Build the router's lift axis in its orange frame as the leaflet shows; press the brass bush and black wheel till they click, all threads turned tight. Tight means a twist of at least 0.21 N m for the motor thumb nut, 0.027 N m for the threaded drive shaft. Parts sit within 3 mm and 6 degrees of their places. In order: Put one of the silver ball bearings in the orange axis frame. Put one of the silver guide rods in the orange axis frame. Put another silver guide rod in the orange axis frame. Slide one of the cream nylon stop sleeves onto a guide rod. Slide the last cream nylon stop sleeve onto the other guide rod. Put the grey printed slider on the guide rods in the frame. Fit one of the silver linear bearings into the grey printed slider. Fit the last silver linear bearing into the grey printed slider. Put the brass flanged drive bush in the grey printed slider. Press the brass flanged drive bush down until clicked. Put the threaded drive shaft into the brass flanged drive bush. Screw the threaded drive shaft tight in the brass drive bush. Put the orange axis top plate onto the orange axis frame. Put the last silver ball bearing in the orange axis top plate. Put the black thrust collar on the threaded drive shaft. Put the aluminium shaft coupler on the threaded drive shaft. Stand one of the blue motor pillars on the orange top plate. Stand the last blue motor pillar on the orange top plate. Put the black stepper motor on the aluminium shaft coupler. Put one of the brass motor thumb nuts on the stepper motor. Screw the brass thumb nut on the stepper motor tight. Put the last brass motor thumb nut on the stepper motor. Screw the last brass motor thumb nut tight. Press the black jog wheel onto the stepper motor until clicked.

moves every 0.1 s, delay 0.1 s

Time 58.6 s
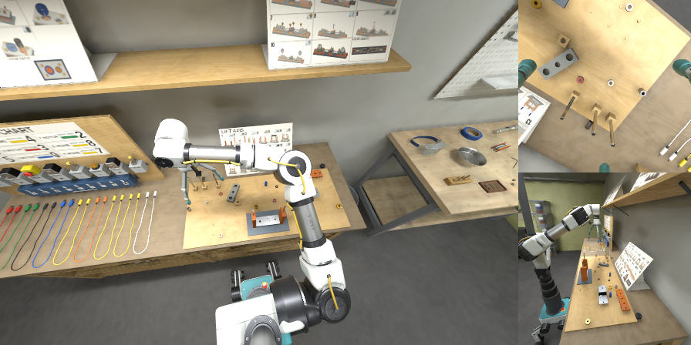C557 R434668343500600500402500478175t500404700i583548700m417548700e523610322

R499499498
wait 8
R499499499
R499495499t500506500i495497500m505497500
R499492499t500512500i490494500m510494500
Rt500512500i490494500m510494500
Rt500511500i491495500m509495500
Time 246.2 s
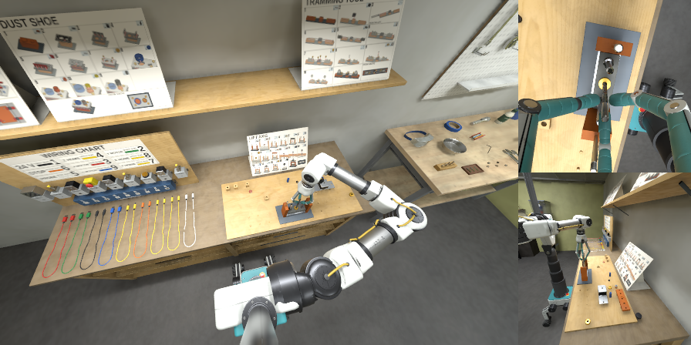C557 R554724347500600500498500400013t500487700i511506699m489507699e628657300

R499487499500428500500
R499488498500428500500m499500500
R499491498500428500500
R499494498500428500500
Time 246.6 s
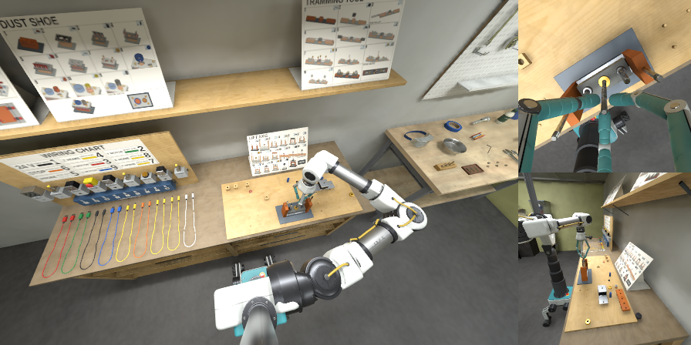C557 R554721347500600500573500431013t500487700i511506699m489507699e628656300

R499497499500428500500e502499497
R499498499500429500500
R499499499500429500500
R499499499500428500500
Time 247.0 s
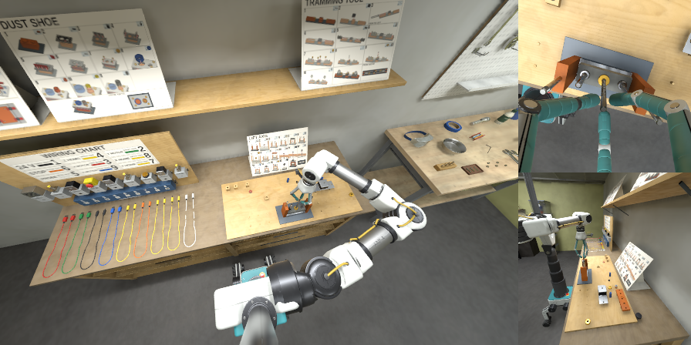C557 R554720347500600500600500508014t500487700i511506699m488507699e628657300

R499499499500428500500
R499499499500428500500
R499499498500428500500
R499499498500428500500
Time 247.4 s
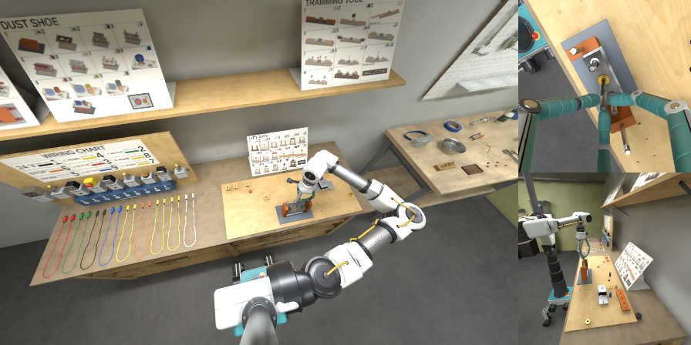C557 R554720347500600500561500579014t500487700i511506699m488507699e628657300

R499498499500428500500
R499498499500428500500e503497497
R499499499500428500500
R499499499500432500500
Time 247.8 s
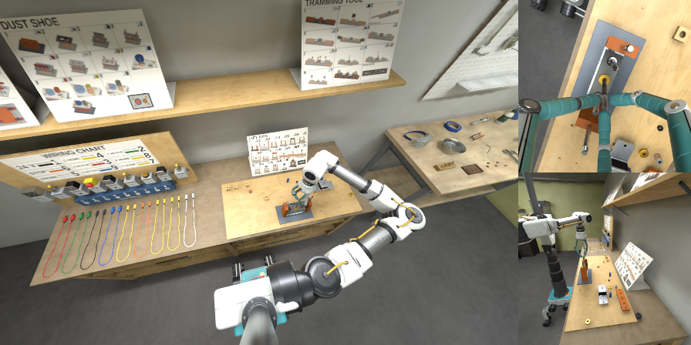C557 R554721347500600500482500598014t500487700i511506699m488507699e628658300

R499499498500452500500
R499499498500474500500
hold
hold
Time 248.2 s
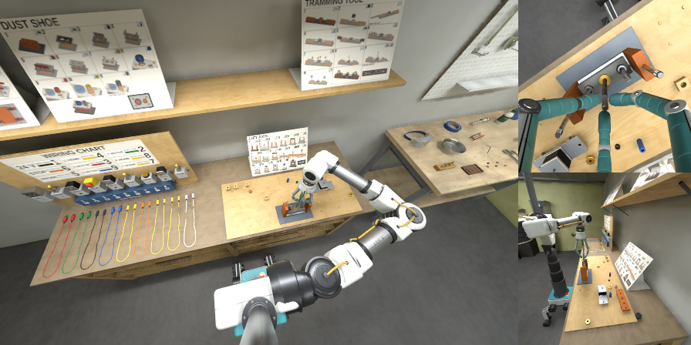C557 R554721347500600500436500577014t500487700i511506699m488507699e628658300

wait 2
R499499499500502500500t500505500i496498500m504498500
R499499499500507500500
R499499499500524500500t500501500i499500500m501500500
R499499499500544500500t500504498i495497498m506497498
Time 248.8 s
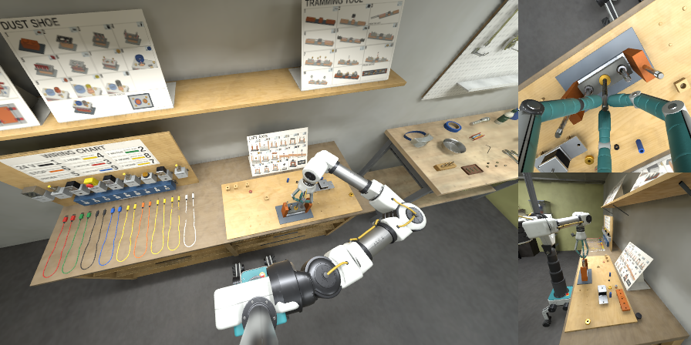C557 R554721347500600500437500578007t500491700i509505699m491505699e628658300

R499499499500560500500t500506497i493496497m507496497e502498497
R499499499500567500500t500506498
R499499499500570500500t500506498i492496497m507496497
R499499498500571500500t500506498i490495496m508495496
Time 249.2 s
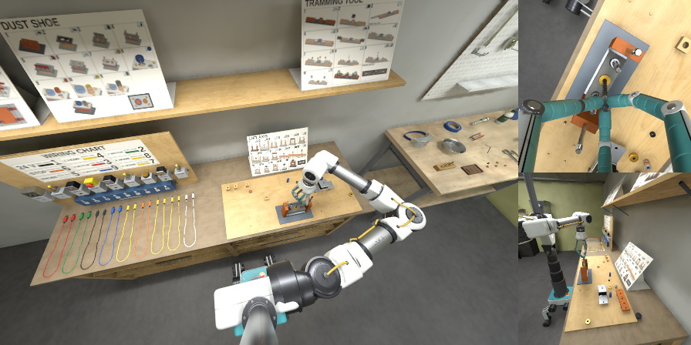C557 R554721347500600500491500600004t500492698i508504699m493505699e628658300

R499499498500572500500t500507498i488494496m509494496
R499499499500572499500t500508497i487494495m510493496
R499499499500572499500t500510497i486493495m512493495
R498499499500572500500
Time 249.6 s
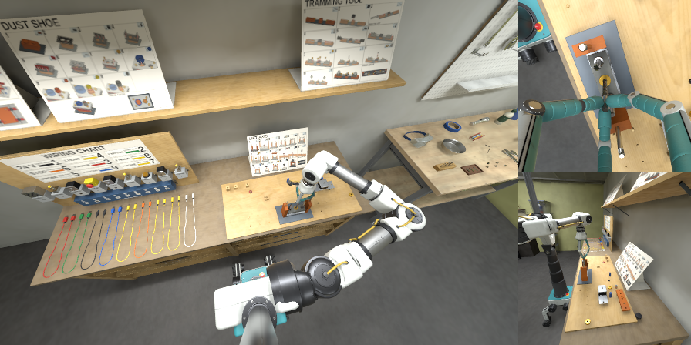C557 R554722347500600500567500574003t500493699i508504699m493504699e628658300

R499499498500572500500t500509497m512493495
R499499498500572500500i486493494
R499499498500572500500
R499500499500572499500
